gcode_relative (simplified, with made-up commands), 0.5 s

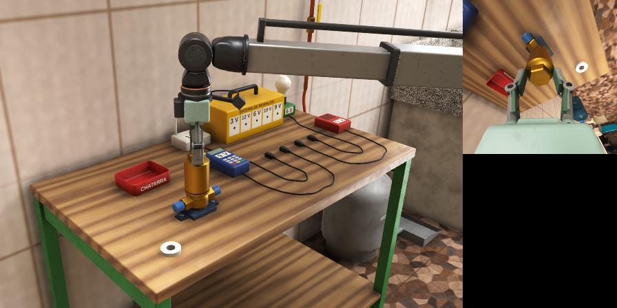R 712 766 150, 0 0 -100, -80 60 0, 50. Camera -34 1407 602, 64 -64 -42, -70 -71 2

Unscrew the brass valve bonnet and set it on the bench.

G91 G1 X0.0 Y0.0 Z0.6 A0.0 B0.0 C-57.3 S50.5
